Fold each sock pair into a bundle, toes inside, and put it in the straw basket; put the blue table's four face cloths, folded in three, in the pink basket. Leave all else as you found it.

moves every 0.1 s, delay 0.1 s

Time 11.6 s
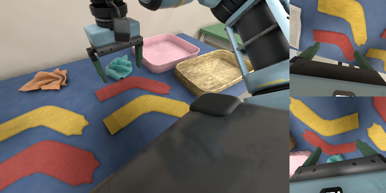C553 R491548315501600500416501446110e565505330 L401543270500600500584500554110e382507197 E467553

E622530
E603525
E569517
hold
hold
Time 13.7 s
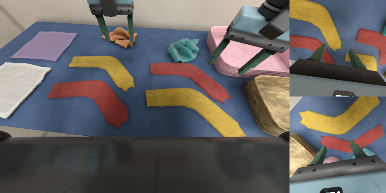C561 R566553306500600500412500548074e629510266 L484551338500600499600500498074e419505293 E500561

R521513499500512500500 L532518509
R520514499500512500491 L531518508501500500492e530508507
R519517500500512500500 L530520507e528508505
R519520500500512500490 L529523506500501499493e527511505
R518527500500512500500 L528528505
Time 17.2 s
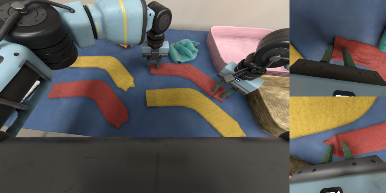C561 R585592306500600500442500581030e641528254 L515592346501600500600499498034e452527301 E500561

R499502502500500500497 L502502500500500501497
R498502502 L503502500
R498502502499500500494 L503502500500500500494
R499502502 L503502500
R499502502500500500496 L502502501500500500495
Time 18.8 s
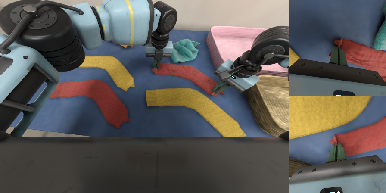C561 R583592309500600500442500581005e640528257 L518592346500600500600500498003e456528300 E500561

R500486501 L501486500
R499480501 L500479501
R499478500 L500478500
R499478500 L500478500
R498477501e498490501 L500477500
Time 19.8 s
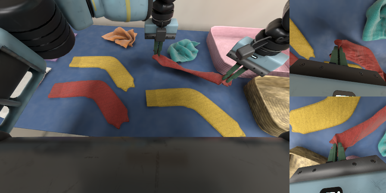C561 R581570309500600500441500581005e638520258 L517570346500600500600500498003e455517299 E500561

R483466500 L483466500499499500500
R481472500500499500500 L481472500
R480479501 L481479500
R480488500 L480489500
R480495500500499500500 L480496500500499500500
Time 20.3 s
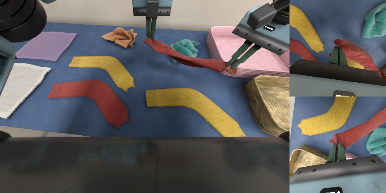C561 R572554310500600500440500580005e632512264 L508553346500600500600500499003e448508297 E500561

R479500500e488492511 L479499499
R477501500500499500500e488492511 L478500499500499500500
R476500499e485492513 L476500498500499500500
R474500498500499500500e484493513 L474500497500499500500e473494497
R473500498500499500500e483493514 L472501497500499500500
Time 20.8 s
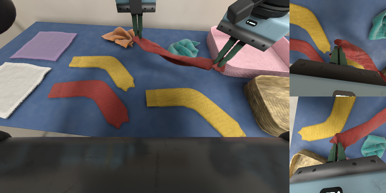C561 R560552309500600500439500579005e625507270 L496552345500600500600500501003e436507297 E500561

R472501498e482493514 L471500497
R470501498500499501500 L470500496500499500500
R469500497500498500500 L468500495
R468500497 L466501495499499500500
R466501497500499500500 L465501495499498500500
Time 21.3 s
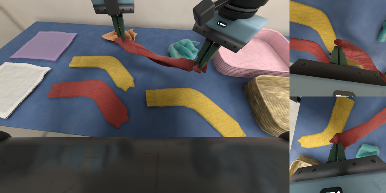C561 R544552308500600500437500578005e614504278 L480552343500600500600500503003e420506294 E500561

R465501497500499501500e473492514 L464501494
R464501497e471491513 L462501493500499501500
R462501496500499500500e468492513 L460501493
R461501495 L459501493500499500500
R460501495500499500500 L458501493e468502481
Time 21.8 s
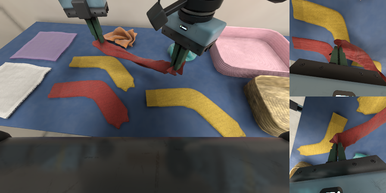C561 R525553307500600500436500577005e599500286 L460553340500600500600500505003e403507288 E500561

R459501496500499501500 L457501492500499500500e469502480
R457502496500499501500 L455502492e469506479
R456502495500499500500 L454502492500499500500e470508478
R454503494500499500500 L452502491e472507477
R453502494500499500500 L451502491500498501500e473507475
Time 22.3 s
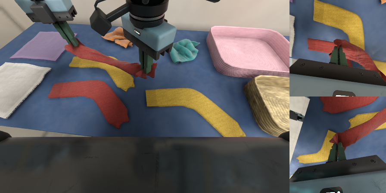C561 R502554304500600500435500576005e578498292 L436554336501600500600499506003e386510277 E500561

R452502494500498500500 L449502491e475508475
R455503495 L452503491e477509475
R471502497 L470502494
L490501498
R501500500
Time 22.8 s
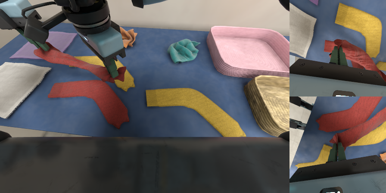C561 R480555302501600500433501574005e556498292 L413555332500600500600500508003e375514265 E500561

hold
hold
hold
hold
L499499501
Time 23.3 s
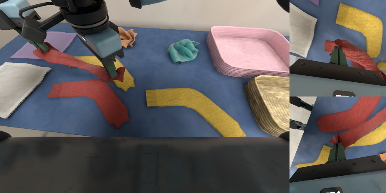C561 R479555302500600500433500574005e556498292 L412555332500600500600500508003e374514265 E500561

hold
L500500500
hold
hold
hold
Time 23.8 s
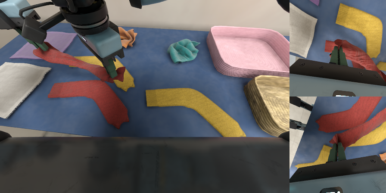C561 R479555302500600500433500574005e556498292 L412555332500600500600500508003e374514265 E500561

hold
hold
R502509502 L500509502
R504518504 L499518503
R503522504 L499522503
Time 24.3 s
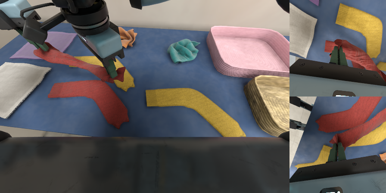C561 R480556302500600500433500574005e556499293 L412556332500600500600500508003e374515266 E500561

R501519501 L499519502
R500516497 L498517498
R498514494 L497514494
R495513489 L495513489
R493511484 L493511484
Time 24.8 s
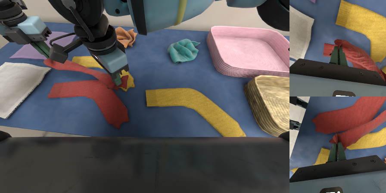C561 R480566302500600500433500574005e556504295 L411566332500600500600500508003e372519265 E500561

R492511481 L492511481
R493511481 L493511481
R493512483e492501499 L494512483
R494514485e492501499 L494514485
R495515487e492504500 L494515487
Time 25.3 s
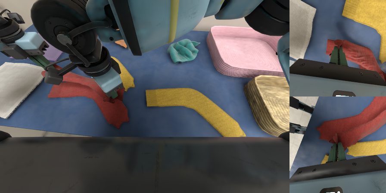C561 R476572293500600500433500574005e552505295 L408572323500600500600500508003e367523257 E500561

R495516488e493504500 L495516488
R495517489 L496516489
R496517490 L496517490500499499500
R496517490 L496518491
R497518492 L497518492
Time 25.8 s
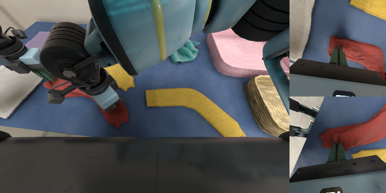C561 R474581286500600500433500574005e547507295 L405581316500600500600500508003e363527250 E500561

R498519493e496516504 L497519493e497502494
R498518494e498521506 L497518494
R498511497e499515504 L499510497
L500504499
hold
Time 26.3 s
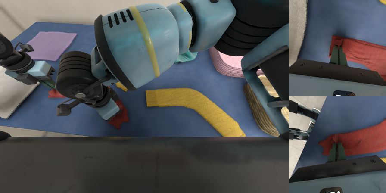C561 R472590283500600500433500574005e545515296 L403590313500600500600500508003e362529247 E500561

R500499500
hold
hold
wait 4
R501500499500500500504 L499500500500500500510
R502500498500500500510 L497500500500500500511
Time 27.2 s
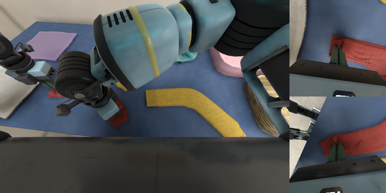C561 R472590283500600500433500574005e545515296 L403590313500600500600500508005e362529247 E500561

R503500497 L496500500
R503500497500500500508 L496500500500500500507
R502500497 L497500499
R502500497500500500507 L497500499500500501507
R503500497 L497500500
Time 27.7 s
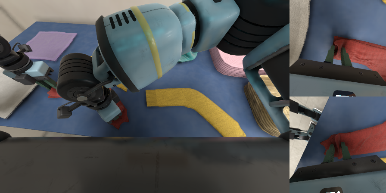C561 R474590281500600500433500574029e546514296 L402590313500600500600500509027e361529246 E500561

R503500497500500500506 L497499500500500500506
R502498497 L496498500
R502496497500500500506 L496496500500500500506
R503494497 L497493500
R504492497500500500509 L498491500500500500507
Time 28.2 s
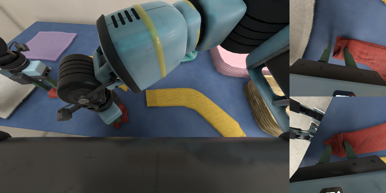C561 R475589280500600500433500574042e547513296 L400589313500600500600500509040e361530245 E500561

R505490496 L499489500
R506488494500500500509 L500487500500500500508
R508486492 L501484500
R510486491 L502483501
R507491494 L501489501
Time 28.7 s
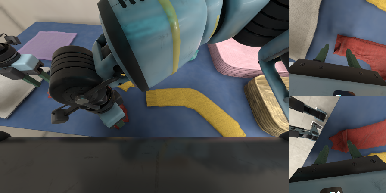C561 R478582277500600501433500574060e550510296 L399581313500600500600500509055e361528245 E500561

hold
L500500500
hold
hold
R501500500
R502500500 B500502500
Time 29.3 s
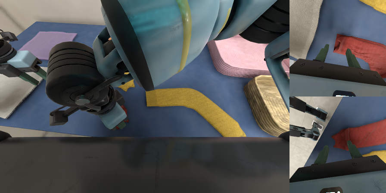C561 R480581276500600500433500574060e551508296 L400580313500600500600500509055e361528245 E500561

R503500500 B500503500
R504500500 B500504500
R505500500 B500506500
R507500500 B500507500
R507500500 B500508500
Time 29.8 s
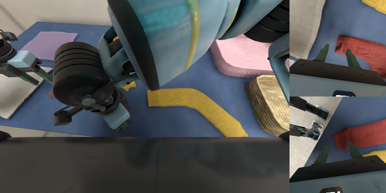C561 R482581276500600500433500574060e553508296 L400579313500600500600500509055e361528245 E500561

R509500500 B500509500
R510500500 B500510500
R511500500 B500511500
R512500500 B500512500
R513500500 B500513500
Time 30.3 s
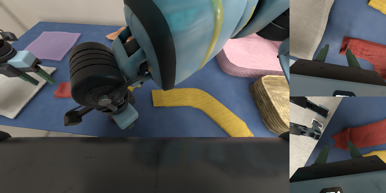C561 R487581275500600500433500574060e559508297 L400580313500600500600500509055e362528245 E500561

R513500500e514496500 B500513500
R514500500e513495499 B500514500
R515500500 B500515500
R515500500 B500516500
R516500500 B500516500
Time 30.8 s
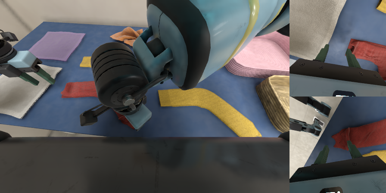C561 R495581275500600500433500574060e566507297 L400580313500600500600500509055e362528245 E500561

R516500500 B500516500
R517500500 B500517500
R517500501 B500517500
R516500501 B500517500
R517500500 B500517500
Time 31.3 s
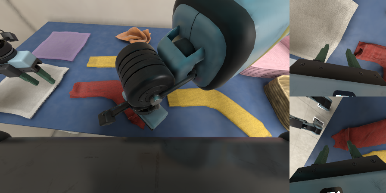C561 R504581276500600500433500574060e575507296 L400580313500600500600500509055e362528245 E500561

R517500500 B500517500
R517500500 B500517500
R516500500e517498496 B500517500
R516500500e516497495 B500517500
R516500500 B500516500
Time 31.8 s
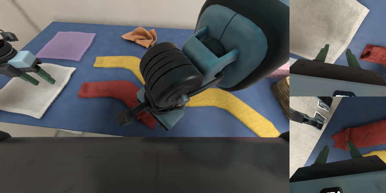C561 R513581275500600500433500574060e585507295 L400580313500600500600500509055e362528245 E500561

R515500500 B500515500
R515500500 B500515500
R514500500 B500514500
R513500500 B500513500
R513500500 B500512500
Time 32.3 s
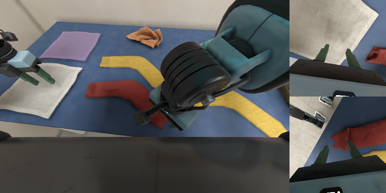C561 R521581275500600500433500574060e593507292 L400580313500600500600500509055e362528245 E500561

R512500500 B500512500
R510500500 B500511500
R509500500 B500510500
R509500500 B500508500
R508500500 B500507500
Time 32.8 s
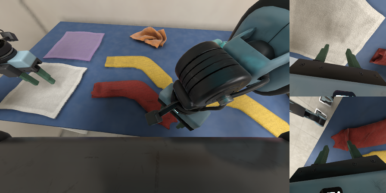C561 R526581275500600500433500574060e600508290 L400580313500600500600500509055e362528245 E500561

R507500500 B500506500
R505500500 B500505500
R504500500e504497497 B500504500
B500503500
R501500500
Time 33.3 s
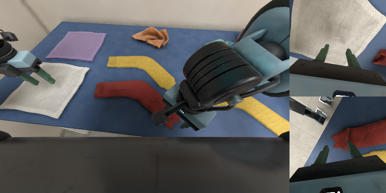C561 R529581275500600500433500574060e603508288 L400580313500600500600500509055e361528245 E500561

hold
hold
R499505502500500500504
R497510504500500500508
R496512504
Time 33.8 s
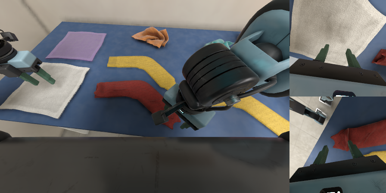C561 R529582276500600500433500574067e603508288 L400580313500600500600500509055e361528245 E500561

R497511503
R499510501
R500510500
R500510500
R500509500
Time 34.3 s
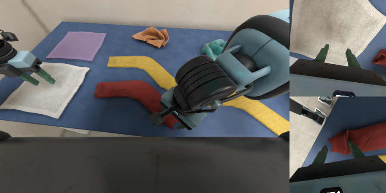C561 R528588277500600500433500574068e601512290 L400580313500600500600500509055e361528245 E500561

R500508500
R500508500
R500505500
hold
hold
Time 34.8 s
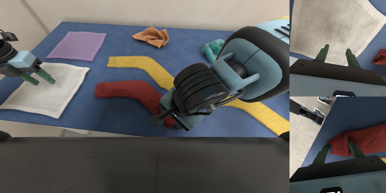C561 R528591277500600501433499574067e601515291 L400580313500600500600500509055e361528245 E500561

hold
R500503500501500502500
R500503500503500503494
R500502501502500502500
R499502502500499501493
R498502502e497497500
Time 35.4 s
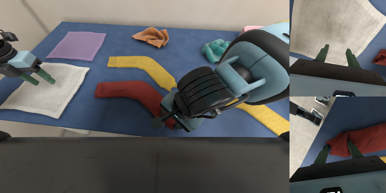C561 R528592277497600504433495574062e602515291 L400580313500600500600500509055e361528245 E500561

R498502502500500500493e497498501
R497502503e497501502
R498502502500500500493
R498502503
R498502502499500499490
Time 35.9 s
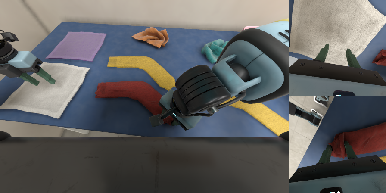C561 R527592279496600505433494574041e601515291 L400580313500600500600500509055e361528245 E500561

R497502502499500499490
R498502502499500500496
R498502502
R498502502500500500493
R498502503500500499500
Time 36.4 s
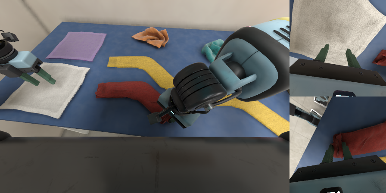C561 R526592280496600504433494574027e600515292 L400580313500600500600500509055e361528246 E500561

R498502502499500499493
R498502502
R498502502500500500495
R498502503500500500500
R498503503499500500492
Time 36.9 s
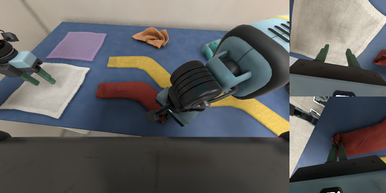C561 R524592281496600504433494574008e599515292 L400580313500600500600500509055e361528245 E500561

R498503503
R498502502
hold
hold
hold
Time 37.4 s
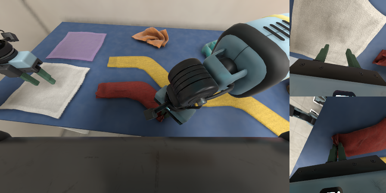C561 R524592282496600504433495574005e599515292 L400580313500600500600500509055e361528245 E500561

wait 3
R499494502499500499500
R498486503498499498500
R496482504497499497500
R495481504498499497500
R494482506499497498500e494488499
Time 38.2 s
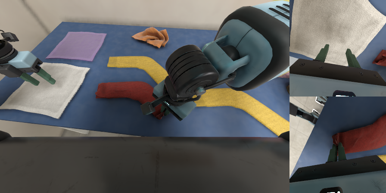C561 R522586283499600501432499574005e597513292 L400580313500600500600500509055e361528245 E500561

R493483507499496500500e495489498
R492483509499496500500
R490484510500497500500
R489486510500497500500
R489488511500496499500
